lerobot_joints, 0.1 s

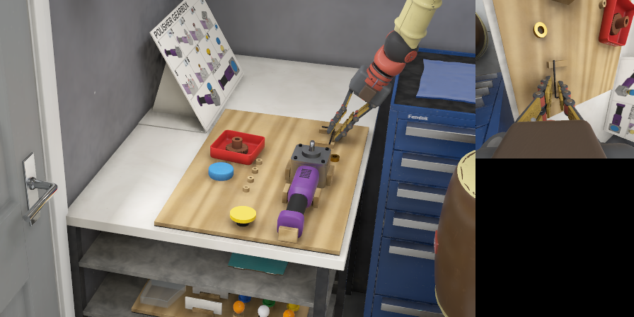R joints 46 8 39 111 92 20 140, 460 -303 41, 49 -2 -87, 87 -5 49, 12. Torso joints 258. Base. Camera 385 1549 943, 15 -87 -48, -98 -19 2
{"j1.pos": 45.5, "j2.pos": 7.7, "j3.pos": 39.3, "j4.pos": 111.1, "j5.pos": 91.5, "j6.pos": 19.6, "j7.pos": 139.7, "grip.pos": 9, "t1.pos": 258.2, "forward.pos": 0.0, "left.pos": 0.0, "turn_left.pos": 0.0}

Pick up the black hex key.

{"j1.pos": 45.2, "j2.pos": 7.9, "j3.pos": 40.0, "j4.pos": 110.3, "j5.pos": 92.4, "j6.pos": 19.5, "j7.pos": 139.0, "grip.pos": 9, "t1.pos": 258.2, "forward.pos": 0.0, "left.pos": -0.1, "turn_left.pos": 0.0}
